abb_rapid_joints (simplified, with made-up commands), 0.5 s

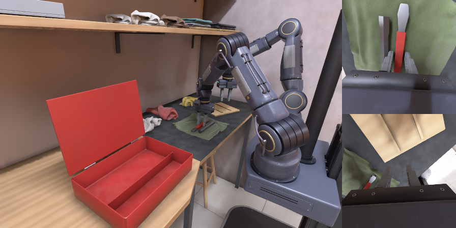R joints -9 14 -18 107 -18 58 52, 407 -292 116, 0 0 -100, -77 -64 0, 34. L joints -37 54 -3 86 -18 53 134, 451 -68 22, 1 0 -100, 100 -6 1, 26. Torso joints 441. Base. Camera 57 845 471, 51 -77 -38, -83 -56 2
T_ROB_R: MoveAbsJ [-9.3,14.0,-17.5,107.1,-18.5,58.1,52.4], v10, fine, tool0;
T_ROB_R: g_MoveTo 34.4;
T_ROB_L: MoveAbsJ [-37.1,54.0,-3.2,86.2,-17.8,52.6,134.0], v10, fine, tool0;
T_ROB_L: g_MoveTo 26.2;
Set_torso [440.9];
Set_base [0.0,0.0,0.0];

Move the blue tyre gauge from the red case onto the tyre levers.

T_ROB_L: MoveAbsJ [-37.4,50.6,-3.2,86.4,-17.3,55.7,133.2], v60, fine, tool0;
T_ROB_L: g_MoveTo 23.2;
Set_base [0.0,-0.2,0.0];
